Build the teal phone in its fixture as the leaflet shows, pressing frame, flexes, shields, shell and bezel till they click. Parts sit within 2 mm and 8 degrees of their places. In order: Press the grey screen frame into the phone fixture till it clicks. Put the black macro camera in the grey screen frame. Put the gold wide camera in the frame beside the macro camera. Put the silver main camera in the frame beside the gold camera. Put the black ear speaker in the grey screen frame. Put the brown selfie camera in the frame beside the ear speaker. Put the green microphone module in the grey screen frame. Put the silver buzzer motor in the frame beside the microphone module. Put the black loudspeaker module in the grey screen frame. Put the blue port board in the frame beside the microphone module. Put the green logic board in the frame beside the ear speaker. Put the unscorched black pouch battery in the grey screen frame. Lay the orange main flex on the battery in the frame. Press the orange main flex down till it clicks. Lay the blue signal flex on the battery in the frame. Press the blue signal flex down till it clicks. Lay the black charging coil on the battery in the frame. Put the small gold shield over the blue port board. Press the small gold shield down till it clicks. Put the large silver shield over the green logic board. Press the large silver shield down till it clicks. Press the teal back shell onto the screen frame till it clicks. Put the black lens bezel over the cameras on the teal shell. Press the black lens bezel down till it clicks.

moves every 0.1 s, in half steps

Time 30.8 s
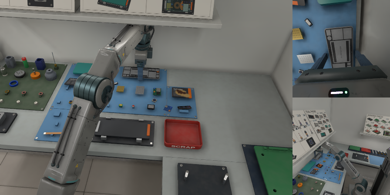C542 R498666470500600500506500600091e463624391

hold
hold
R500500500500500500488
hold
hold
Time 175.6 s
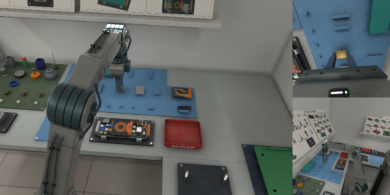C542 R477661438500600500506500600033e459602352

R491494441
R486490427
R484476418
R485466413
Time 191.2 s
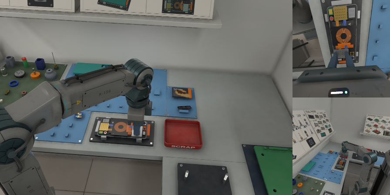C542 R497661385500600500506500600024e433595324

hold
R494494511500500500507
R485486526500500500514
R473484545
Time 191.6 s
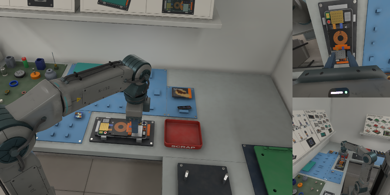C542 R494659388500600500506500600038e433595324

R464484561500500500506
R456486577
R450488589500500500507
R449490591
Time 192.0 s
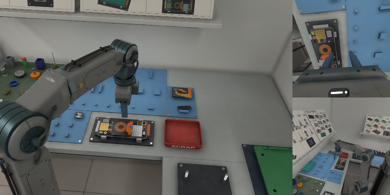C542 R486656403501600500506500600051e439595328

R449496591502500500507
R447512592
R447526592500500502506e553512552
R447526592e554518560
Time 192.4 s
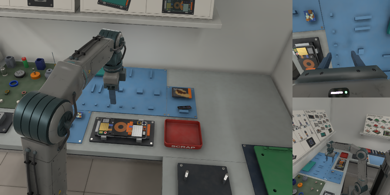C542 R473659425500600500506500600064e449597338

R449518591502500502507e547522565
R447510592
R449504591502500500507
R447502592
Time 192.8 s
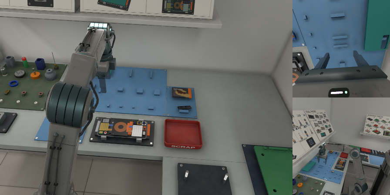C542 R461661445500600500506500600078e458603354

R448502589500500500506
R450502587
R451502585500500500507
R457500575
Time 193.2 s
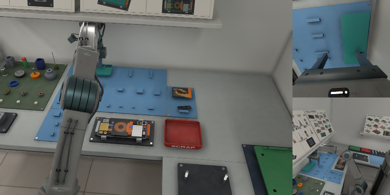C542 R450661463500600500506500600091e458613374

R465500563
R472500547
R481502535
R490502521
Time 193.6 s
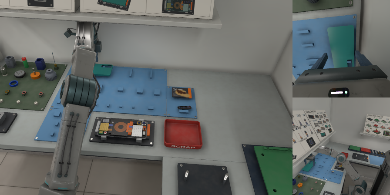C542 R445661472500600500506500600091e453622387

R494504511
hold
hold
hold
R500504498
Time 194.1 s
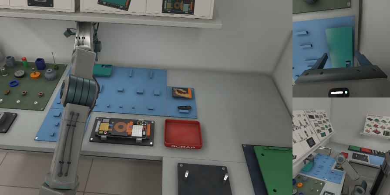C542 R445662474500600500506500600091e453624388

R500508498
R500510500
R500510500
R500508500
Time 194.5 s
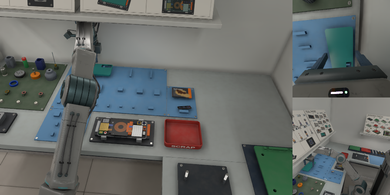C542 R445664474500600500506500600091e453623388

R500504500502500500500
hold
hold
hold
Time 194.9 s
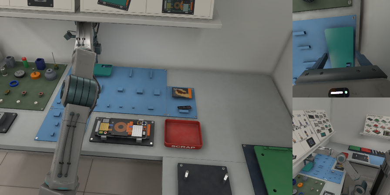C542 R445664474500600501506499600091e453622387

R502500500500500500488
hold
R500500500
hold
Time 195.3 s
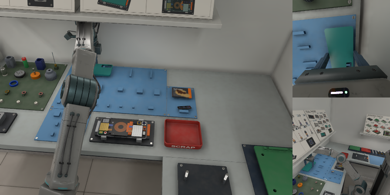C542 R445664474500600501506499600079e453622387

R500500500500500500488
hold
hold
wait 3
R500488500
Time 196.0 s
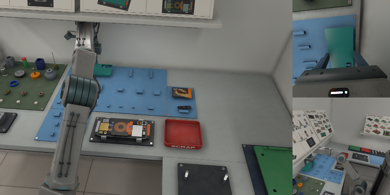C542 R445664474500600501506499600077e453622387

R500480498
R503482493
R507490486
R512494473
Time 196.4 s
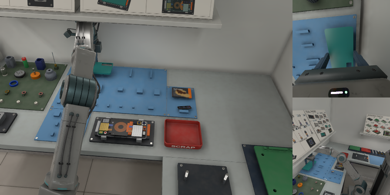C542 R445661472500600501506499600077e453621386

R519498457
R527500439
R535500425
R540498413
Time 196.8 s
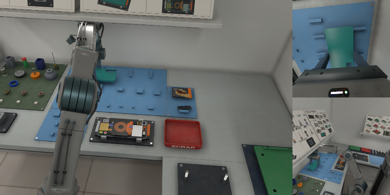C542 R452661458500600501506499600077e457611372

R541498409
R541498407e496458409
R541498407498500500500
R543496408
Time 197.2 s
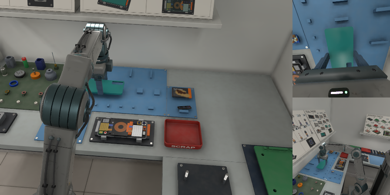C542 R460661440500600501506499600077e456602351

R543488408
R543472406
R543462407
R541474409
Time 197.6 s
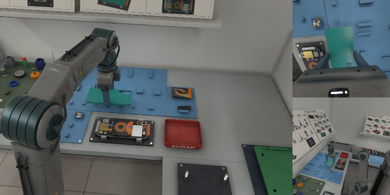C542 R471655418500600501506499600077e445596335

R541494409
R542506411
R540510413
R534512425
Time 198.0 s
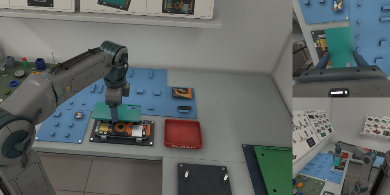C542 R479656399500600501506499600077e432595325

R529512436
R524512452
R517512466
R510510479
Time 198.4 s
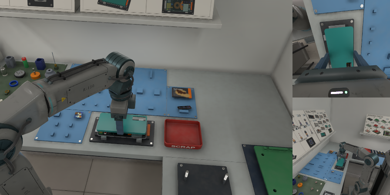C542 R484659389500600501506499600077e427595321

R504508489498500500500
hold
hold
R500500500
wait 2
R500502500
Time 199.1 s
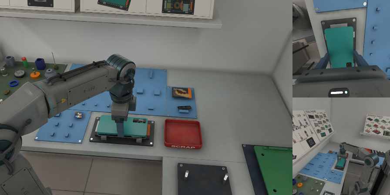C542 R484660388500600500506500600077e427595321

R500506500
R500508502
R500510502
R500508500
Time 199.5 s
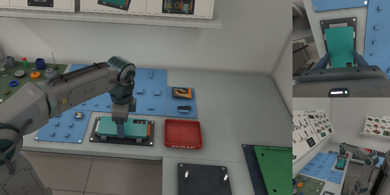C542 R484661389500600500506500600077e427595321

R500506498
R500506500
R500510500
R500514500
R500518500
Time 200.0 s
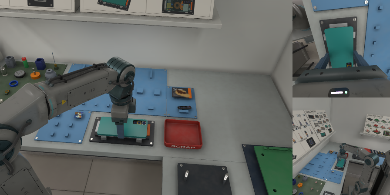C542 R484662388500600500506500600077e427595321

R500522500
R500526500
R500526500
R500524500
R500518500
R500512500
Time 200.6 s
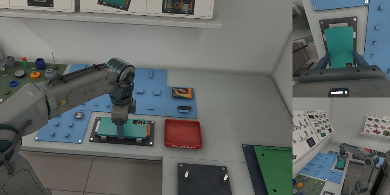C542 R484663388501600500506500600077e427595321

R500506500e495500505
R500500500
hold
hold
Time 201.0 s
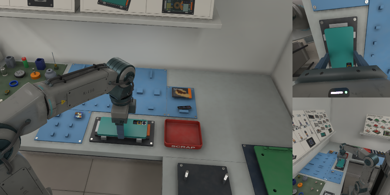C542 R484663388501600500506500600077e426596322

R500500500498500500513
hold
hold
hold
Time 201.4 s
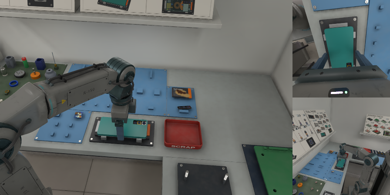C542 R484663388501600500506500600090e427595322

hold
hold
R500492500
R500484500
R507484503
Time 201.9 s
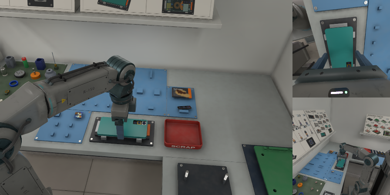C542 R484661388500600500506500600090e427595322

R514486507498498500491
R530484516496496499500
R544482525494494499491
R565482535491494498500
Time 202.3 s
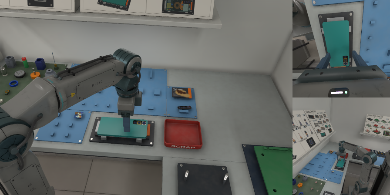C542 R490657392501600497503503600072e434595325

R579484542489494498492
R589488548489494498500
R593492549489494498491
R593504551490492500500
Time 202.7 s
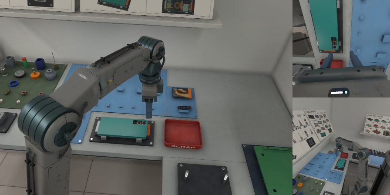C542 R509654402502599489499511599055e455598337

R595514551490492500491
R593518551489492498500
R589516548489494498491
R579510542489494498500
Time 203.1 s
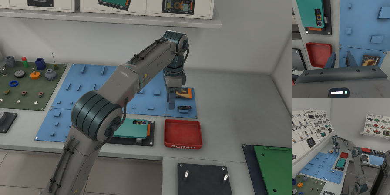C542 R528657412503598481493519598037e476609352

R567502536491492498500
R549498526491494498500
R534500517494496499500
R521508510496496499500
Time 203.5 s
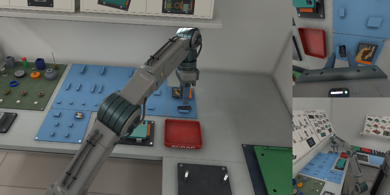C542 R540657418504597475490525596037e486620364

R511516506
R503514503
hold
hold
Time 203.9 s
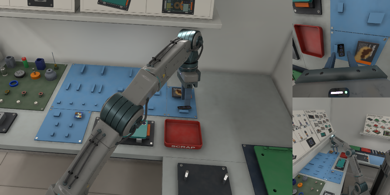C542 R541660419505597474489526596037e487621365

hold
R500492500
R500486500
R500490500500506498500
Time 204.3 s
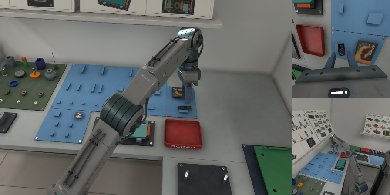C542 R541658419505597474489526596037e487622366

R500498500499518496506
R500502500500534492500
R500500500501548487510
R498498500500560484500
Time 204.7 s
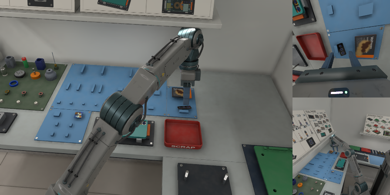C542 R541658419504596473519525595049e486622367

R498500500498568480505
R498502500498570480500
R498500500500568480506
R498500500499568478500
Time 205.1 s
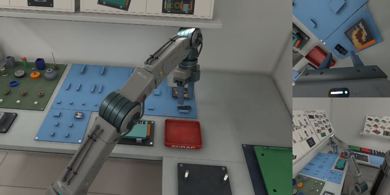C542 R541658419504595470561521576060e485623370

R498502500499568478505e499502504
R498504500499568478500
R500504498499568478500
R498504500500558480500
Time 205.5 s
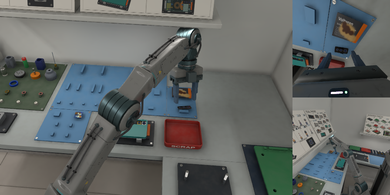C542 R541659419504594467595506530065e484624371

R500504500501544485500
R500502500500528492500
R500502500499514494500
hold
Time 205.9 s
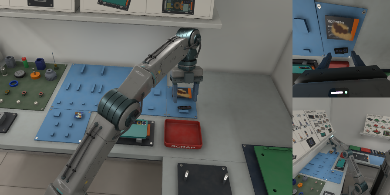C542 R541660419505594466599500512065e484624372

hold
hold
R501510496498500500494
R502520491496500501500
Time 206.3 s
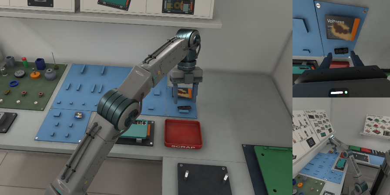C542 R541660419505594466599500512060e484624372

R502524491
R500522492
R501516494
R501510496
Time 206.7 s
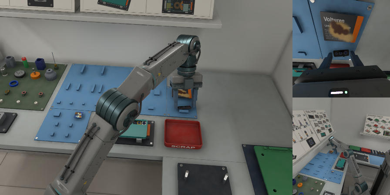C542 R541665417504593465599500512059e483622370

hold
hold
R498500500500500500495
hold
